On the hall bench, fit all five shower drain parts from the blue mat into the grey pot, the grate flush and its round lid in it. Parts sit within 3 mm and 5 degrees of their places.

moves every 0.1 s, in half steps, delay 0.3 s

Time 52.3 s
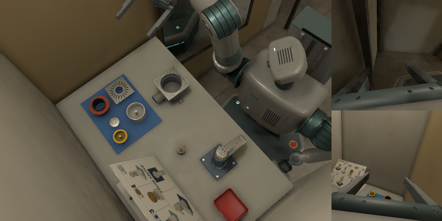C567 R454734429440509421420497560128e527702410 L588953321427550453437477574128e711878357

hold
L493496514
L483490535
L468482564
L457476589
R501498502 L454474594
L459476582
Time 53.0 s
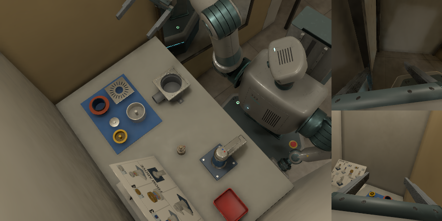C567 R454734429440509421420497560128e527702409 L586953324427550453437477574128e710878358

L471482556
L485490531
L493496514
hold
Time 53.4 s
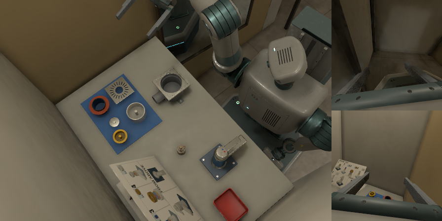C567 R454734429440509421420497560128e527702409 L580949337427550453437477574128e706880368

hold
L500500500
B499500501
B492502507
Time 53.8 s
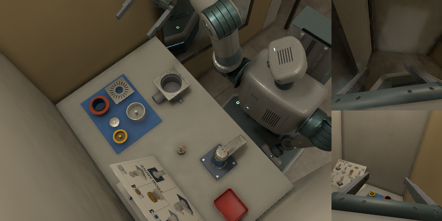C567 R454734429440509421420497560128e527702409 L578948340427550453437477574128e705881371

B480506518
B466510531
B454513541
B445514549
B439515555
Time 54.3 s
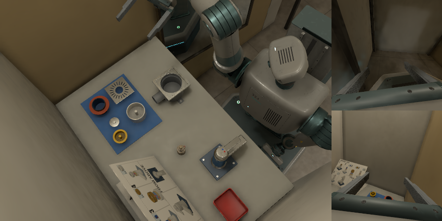C567 R455735427442510419419497558128e530702410 L582948341428550452435477573128e709881375

B437516557
B439516556
B444514551
B452512544
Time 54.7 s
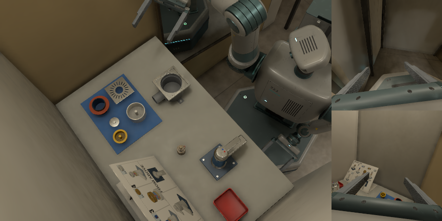C567 R473734421453509412412497547128e548701413 L609948352435550442426477563128e730881402

B463510534
B476507523
B489503510
hold
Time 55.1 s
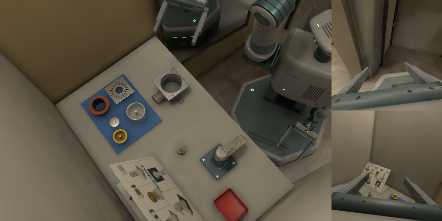C567 R492734416466509406406497534128e567702418 L637948367444549433418477552128e749881435

hold
hold
hold
hold
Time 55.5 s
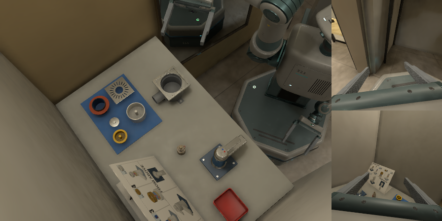C567 R497734415470509405405497530128e572702420 L644948372447549431416477549128e753881444

hold
hold
R487514490507502496493e504500499
R469530479515506493481e504502492
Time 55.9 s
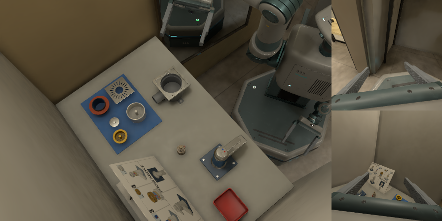C567 R497734415470509405405497530128e572702420 L644948372447550431416477549128e753881444

R445556463527510485500e487512463
R426574450534514482487
R413590440540516476500
R407596437543516477488
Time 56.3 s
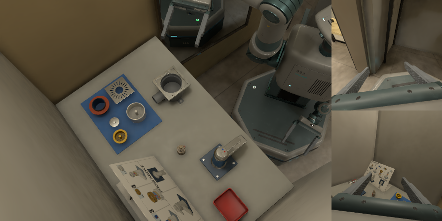C567 R494737413469514406405498531109e573702420 L644948372447550431416477549128e753881444

R409596438543516477500
R413592443543516477487
R416588448543518477500
R419584451543518477488
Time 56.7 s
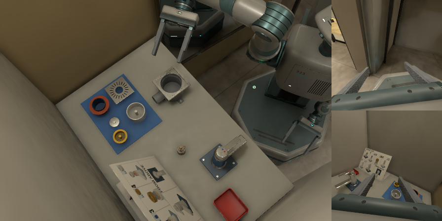C567 R479753402465541416408502539084e563709403 L644948372447550431416477549128e753881444

R423582452543518477500
R427578454543518477487
R429576456543518477500
R431574459543516477486
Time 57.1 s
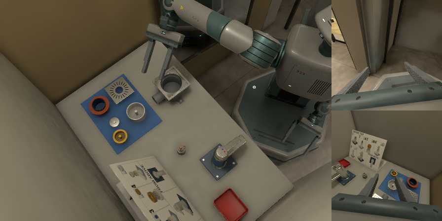C567 R467765395465561429412504547059e557717391 L644948372447550431416477549128e753881444

R440568467542516478500
R452562475539514481500
R462564480530512485500
R468570480519508492500
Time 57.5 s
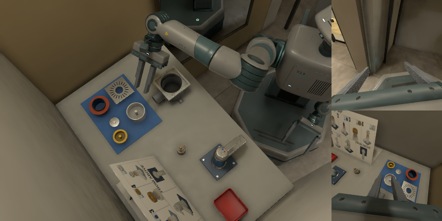C567 R455777387469581450417503556032e549729378 L644948372447550431416477549128e753881444

R470578480510506494500
R476580484
R483572489
R492560494e493524485
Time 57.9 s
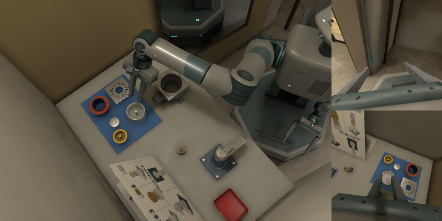C567 R449788384474590466421500561032e542740371 L644948372447550431416477549128e753881444

R497542497
R500524500
R501512502
hold
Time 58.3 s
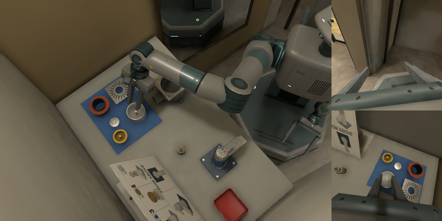C567 R446800382475591467421500562032e539747367 L644948372447550431416477549128e753881444

hold
hold
hold
hold
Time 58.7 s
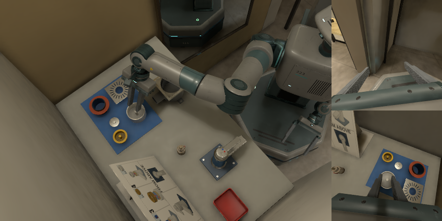C567 R446803382474591467421500562032e538748366 L644948372447550431416477549128e753881444

R503496500
R504496502
hold
R503496503
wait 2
R500516503
R495538504
R494558505
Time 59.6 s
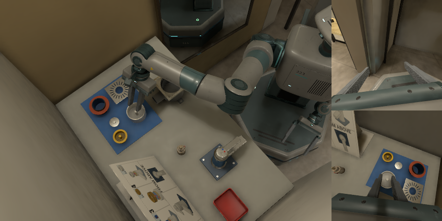C567 R446802382474591467421500562032e539747366 L644948372447550431416477549128e753881444

R492566506
R497562505
R498556504501500502500
R500548503
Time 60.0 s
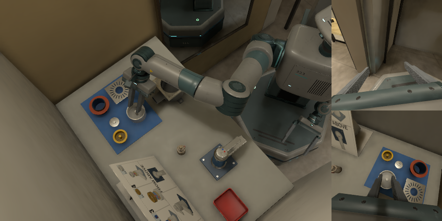C567 R445808382475591467421500562032e538750366 L644948372447550431416477548128e753881444

R501542502
R501530502
R501520502
hold
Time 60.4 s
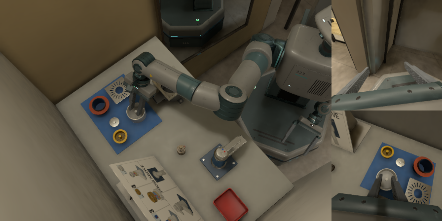C567 R444818383474591467421500562032e536754364 L644948372447550431416477549128e753881444

hold
hold
R501498502500500500474
hold
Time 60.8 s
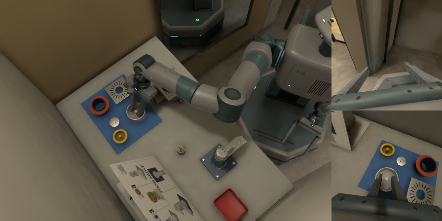C567 R444821383474591467421500562032e535756362 L644948372447550431416477549128e753881444

hold
hold
hold
hold
R503474500
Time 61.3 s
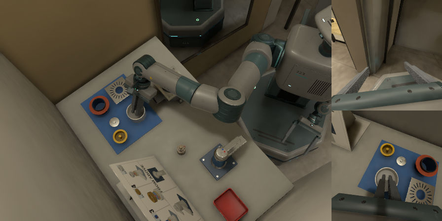C567 R444821383474591468421500562011e535757362 L644948372447550431416477549128e753881444

R504450502
R510418505
R519400513
R533396524
R552402537
R574420553
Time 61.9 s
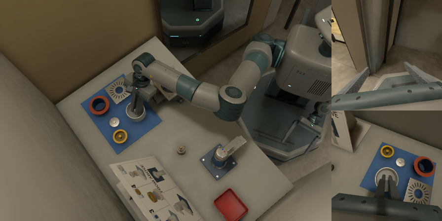C567 R445816383474591468421500562011e536754363 L644948372447550431416477549128e753881444

R592436566
R607450574
R614462579499502498500
R614472579e565454515
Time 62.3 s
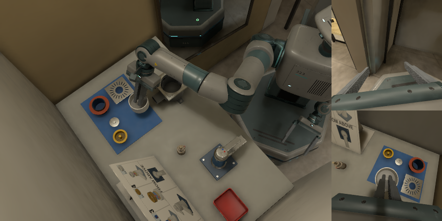C567 R451800387474591467421499562011e542745367 L644948372447550431416477549128e753881444

R607484577e558458516
R592502566e547468512
R576518553
R554530539
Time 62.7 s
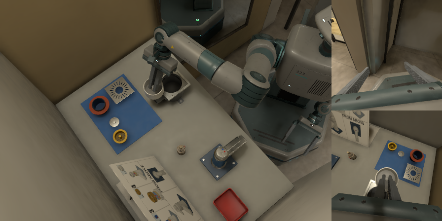C567 R468794399473590467422500562011e552737369 L644948372447550431416477548128e753881444

R536536527
R521530516
R512524508502502499500
hold
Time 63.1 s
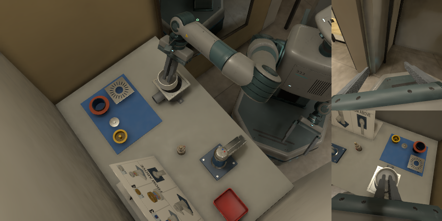C567 R481795408473590467422500562011e558733370 L644948372447550431416477548128e753881444

R501506502
hold
hold
hold
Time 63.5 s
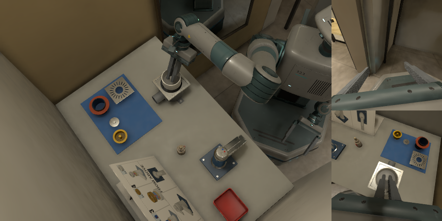C567 R484800410474591467422500563011e558734370 L644948372447550431416477548128e753881444

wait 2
R500506500
R497516500
R497526500
R497528500
hold
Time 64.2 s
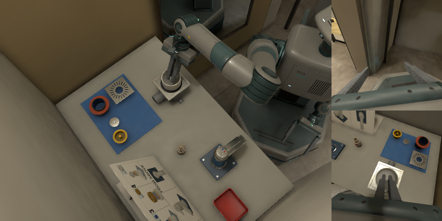C567 R484800410474591468422500563011e558734369 L644948372447550431416477549128e753881444

R501510502
hold
hold
hold
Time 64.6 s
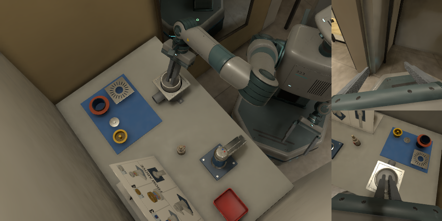C567 R483804410474591468422500563011e556736368 L644948372447550431416477548128e753881444

hold
R501500502
R501502502
R501506502
R501510502
R501512502
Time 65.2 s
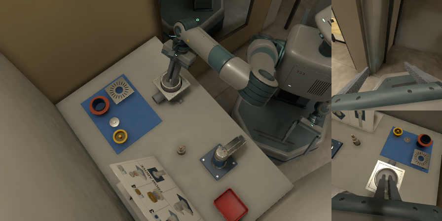C567 R483805410474591468422500563011e556736368 L644948372447550431416477549128e753881444

R501514502
R501512502
R503514503
R503514503
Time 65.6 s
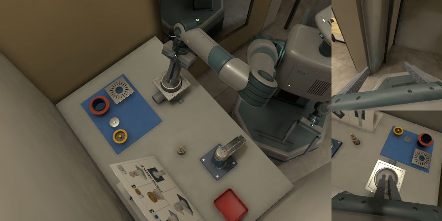C567 R483806410474591468422500563011e556737368 L644948372447550431416477548128e753881444

R503514503
R501512502
R501512502
R500512503
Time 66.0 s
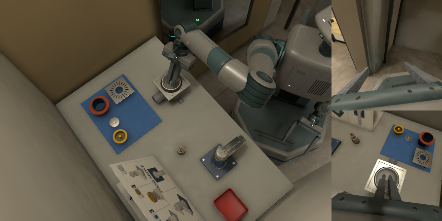C567 R483809410474591468422500563011e555738367 L644948372447550431416477548128e753881444

R500514503
R501514502
R501514502
R503512500
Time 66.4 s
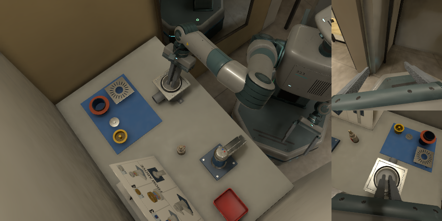C567 R483811410474591468422500563011e554739367 L644948372447550431416477548128e753881444

R501512502
R501512502
R501514502
R501514502
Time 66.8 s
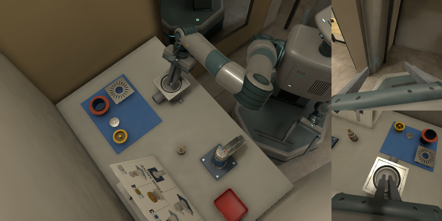C567 R483814410474591468422500563011e553740366 L644948372447550431416477548128e753881444

R501514502
R501512502
R501512502
R501512502
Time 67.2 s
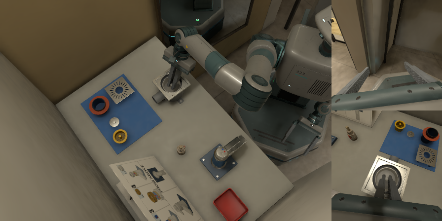C567 R483816410474591468422500563011e552741366 L644948372447550431416477548128e753881444

R500514503
R500514503
R500512503
R501498502
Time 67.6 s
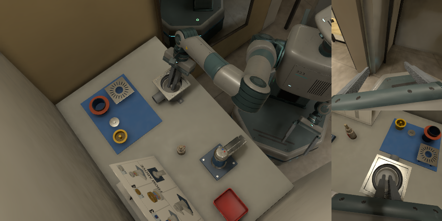C567 R483818410474591468422500563011e551742365 L644948372447550431416477548128e753881444

hold
hold
hold
hold
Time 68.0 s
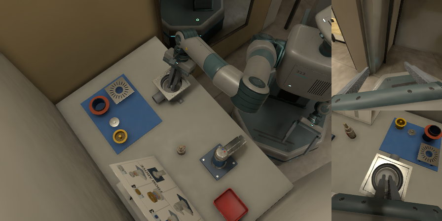C567 R483819410474591467422500563011e551742365 L644948372447550431416477549128e753881444

hold
R501498502500500500511
hold
hold
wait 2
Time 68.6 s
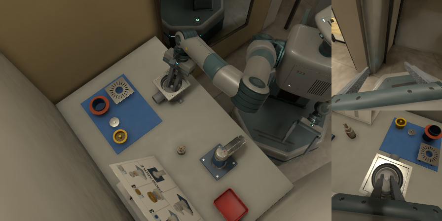C567 R483819410474591468422500563022e551742365 L644948372447550431416477548128e753881444

hold
R501476502
R501450502
R501418502
R498400501
R482394497
R459404492500500500512
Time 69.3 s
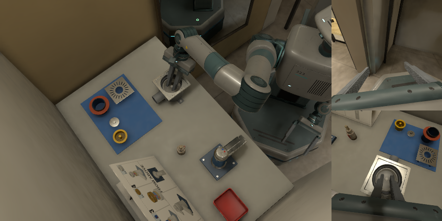C567 R483815410474591468423500563022e552741365 L644948372447550431416477549128e753881444

R425436485500502500500
R394468480500504500507
R372494472500506500500
R362506470500506500508
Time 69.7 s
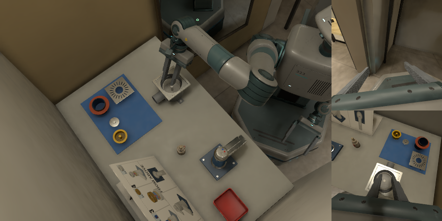C567 R480800409474591468422500563034e556736368 L644948372447550431416477549128e753881444

R358510468498506501500
R358512468498506501508
R356512469500508503500
R356512469500508503508
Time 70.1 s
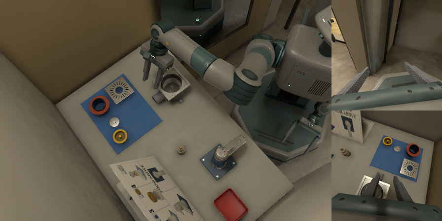C567 R460798404474592470424500565049e544739371 L644948372447550431416477549128e753881444

R358510468500508503500
R359510470498506501513
R362512470498506501500
R369516472
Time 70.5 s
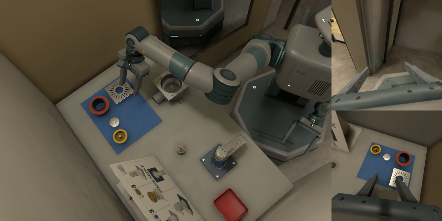C567 R437800399473592471427500568065e529745374 L644948372447550431416477549128e753881444

R386524473498506504500
R405528478
R432532484498504504500
R455532491
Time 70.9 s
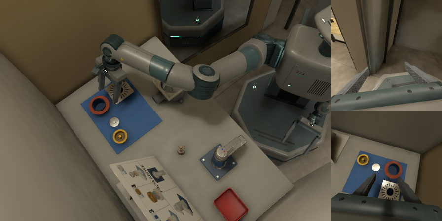C567 R416802395473592472429500570078e514751382 L644948372447550431416477549128e753881444

R475526495
R490518498
hold
R501502502
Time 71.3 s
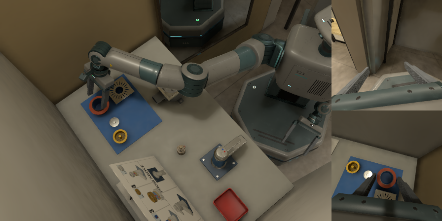C567 R404808392472592473430500572078e505758388 L644948372447550431416477549128e753881444

hold
R501498502
hold
hold
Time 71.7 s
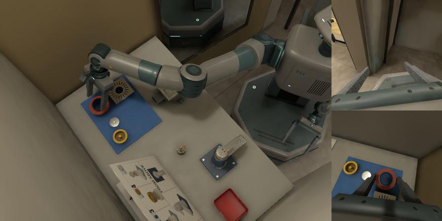C567 R404810392471592472430500572078e504759388 L644948372447550431416477549128e753881444

R503512500
R503526500
R503536500
R503536500
R503526500
R503516500
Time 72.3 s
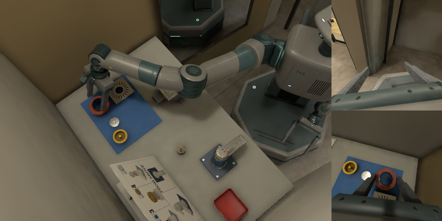C567 R403811392471592472430500572078e504760387 L644948372447550431416477549128e753881444

hold
hold
hold
R503496500500500500473
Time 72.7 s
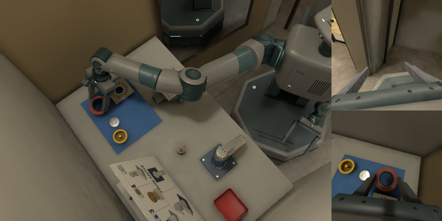C567 R403817392471592472430500572078e504762386 L644948372447550431416477549128e753881444

hold
hold
hold
R501496502500500500492
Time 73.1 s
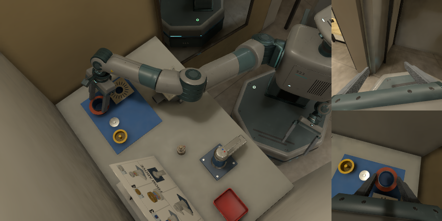C567 R404817392471592472430500572059e504763385 L644948372447550431416477549128e753881444

hold
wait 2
R504472502
R508446501
R525420505
